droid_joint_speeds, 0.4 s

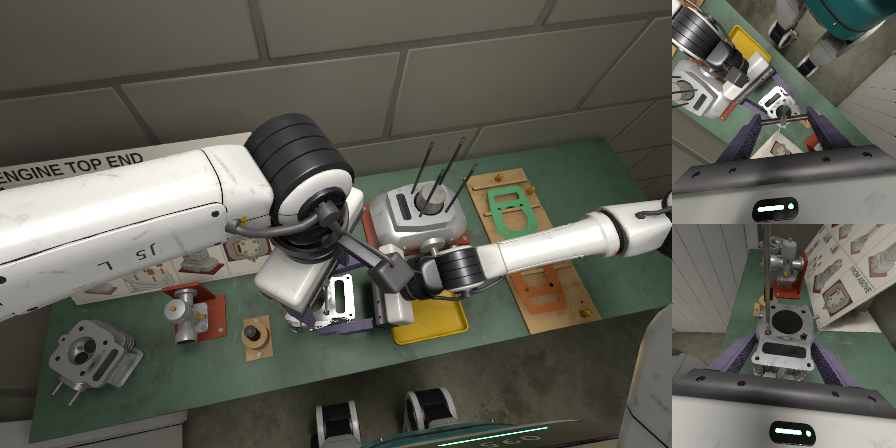R joints 80 26 -110 113 -123 20 17, 358 129 64, 6 80 -60, 100 -8 0, 98. L joints 145 35 -123 121 -47 72 119, 332 130 257, -3 -5 -100, -80 59 0, 84. Torso joints 331. Base. Camera 204 136 708, 44 -7 -90, -14 -99 1

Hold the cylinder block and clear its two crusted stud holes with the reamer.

[0.00, 0.00, 0.00, 0.00, 0.00, 0.00, 0.00, 0.31, 0.05, -0.09, -0.01, 0.03, -0.03, -0.02, 0.04, 0.37, 0.001, 0.000, 0.000, 0.000]
